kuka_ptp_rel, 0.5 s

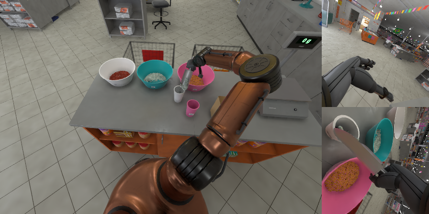R joints 88 42 59 87 -80 26 -36, 420 -659 229, 1 -67 -75, 92 30 -26, 0, tips 28 53 93, 18 35 53, 6 33 53, -8 31 48. L joints 33 17 -11 120 121 48 -78, 499 396 347, 73 -63 -28, -64 -77 8, 81, tips 13 10 103, 18 -89 104, 3 -89 105, -11 -90 102. Torso joints 271. Camera 36 -46 769, 44 -37 -82, -64 -77 0

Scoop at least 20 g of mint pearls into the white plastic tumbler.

R: PTP_REL {A1 -6.14, A2 -1.91, A3 -3.62, A4 1.33, A5 -8.73, A6 3.66, A7 3.58}
L: PTP_REL {A1 -0.04, A2 -0.18, A3 0.01, A4 0.05, A5 -0.07, A6 -0.11, A7 0.10}
SET_torso({t1 -0.9})
